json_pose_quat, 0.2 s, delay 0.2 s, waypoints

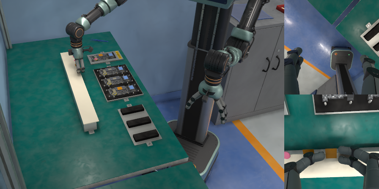R 359 -547 41, -1 0 -100, 63 77 0, 26, tips 0 -22 129, 12 21 131, -12 21 130. L 514 215 203, 0 0 -100, 0 -100 0, 126, tips 0 75 145, 12 -74 147, -12 -74 147. Base. Camera 1459 432 1004, -70 -37 -61, -49 87 4
{"right": {"position": [0.359, -0.547, 0.041], "rotation": [0.003, -0.337, -0.942, -0.001], "gripper": 0.026, "thumb": [0.000, -0.022, 0.129], "index": [0.012, 0.021, 0.131], "middle": [-0.012, 0.021, 0.130]}, "left": {"position": [0.514, 0.215, 0.203], "rotation": [0.001, -1.000, 0.000, 0.001], "gripper": 0.126, "thumb": [0.000, 0.075, 0.145], "index": [0.012, -0.074, 0.147], "middle": [-0.012, -0.074, 0.147]}, "base": [0.000, 0.000, 0.000]}

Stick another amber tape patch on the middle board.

{"right": {"position": [0.360, -0.547, 0.040], "rotation": [0.003, -0.335, -0.942, -0.001], "gripper": 0.020, "thumb": [0.000, -0.017, 0.129], "index": [0.012, 0.016, 0.131], "middle": [-0.012, 0.016, 0.130]}, "left": {"position": [0.514, 0.216, 0.202], "rotation": [0.000, -1.000, 0.000, 0.001]}}
